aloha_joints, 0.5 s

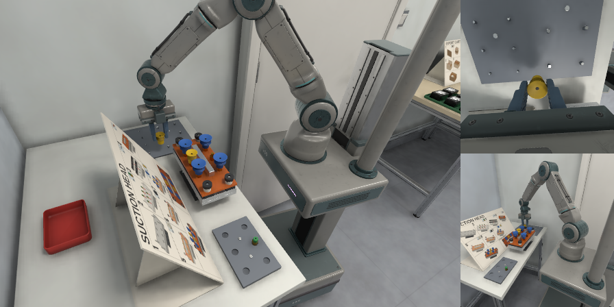R joints 21 33 0 103 -1 45 61, 535 -185 80, -1 -1 -100, -99 -16 1, 31. Torso joints 526. Base. Camera 586 590 621, -30 -72 -63, -94 33 7
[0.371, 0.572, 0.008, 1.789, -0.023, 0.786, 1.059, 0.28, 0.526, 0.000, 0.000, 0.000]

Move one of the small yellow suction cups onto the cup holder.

[0.363, 0.659, 0.002, 1.792, -0.020, 0.690, 1.061, 0.00, 0.526, 0.000, 0.000, 0.000]
